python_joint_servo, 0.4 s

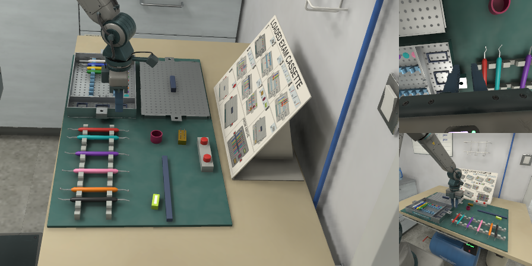R joints -32 32 -39 116 30 41 -24, 511 8 77, 2 0 -100, -2 -100 0, 20. Torso joints 578. Base. Camera 493 -1229 949, 16 78 -61, 99 -12 10
arm.servo_j([-0.564, 0.552, -0.677, 2.022, 0.516, 0.722, -0.411])
arm.gripper.move(0.020)
torso.move(0.578)
base.move(0.000, 0.000, 0.000)

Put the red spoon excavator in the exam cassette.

arm.servo_j([-0.442, 0.583, -0.646, 2.020, 0.533, 0.705, -0.519])
